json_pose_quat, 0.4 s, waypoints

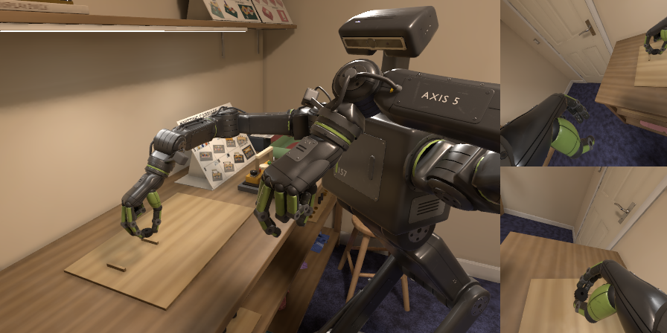R 581 -166 131, -4 21 -98, 98 21 0, 19, tips 16 29 124, 24 62 125, 6 64 125, -10 43 56, -22 42 51. L 394 191 304, -1 0 -100, -100 1 1, 31, tips 15 -23 124, 24 -69 125, 6 -70 125, -10 -40 66, -21 -39 60. Base. Camera 618 581 574, -36 -86 -37, -92 39 -1
{"right": {"position": [0.581, -0.166, 0.131], "rotation": [0.082, -0.623, -0.775, -0.067], "gripper": 0.019, "thumb": [0.016, 0.029, 0.124], "index": [0.024, 0.062, 0.125], "middle": [0.006, 0.064, 0.125], "ring": [-0.010, 0.043, 0.056], "little": [-0.022, 0.042, 0.051]}, "left": {"position": [0.394, 0.191, 0.304], "rotation": [0.004, 0.704, -0.710, -0.003], "gripper": 0.031, "thumb": [0.015, -0.023, 0.124], "index": [0.024, -0.069, 0.125], "middle": [0.006, -0.070, 0.125], "ring": [-0.010, -0.040, 0.066], "little": [-0.021, -0.039, 0.060]}, "base": [0.000, 0.000, 0.000]}

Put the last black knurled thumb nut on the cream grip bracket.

{"right": {"position": [0.582, -0.163, 0.131], "rotation": [0.082, -0.623, -0.775, -0.066], "gripper": 0.005, "thumb": [0.016, 0.041, 0.121], "index": [0.023, 0.056, 0.123], "middle": [0.006, 0.057, 0.123], "little": [-0.021, 0.041, 0.051]}, "left": {"position": [0.395, 0.194, 0.303], "rotation": [0.005, 0.704, -0.710, -0.003], "middle": [0.006, -0.070, 0.124]}, "base": [-0.008, -0.009, -0.032]}
